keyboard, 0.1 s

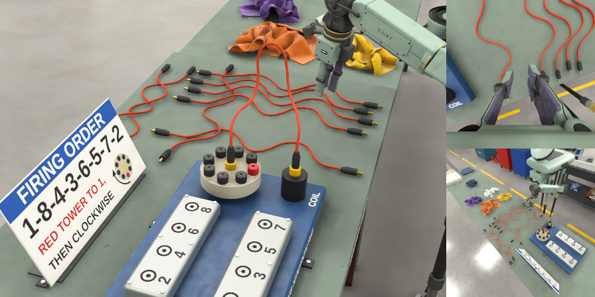R 251 734 1342, -7 99 16, 66 -7 75, 28. Base. Camera 911, 0 57 82, 100 0 0

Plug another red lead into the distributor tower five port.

> d17 f14 w11 k4 q3 l4
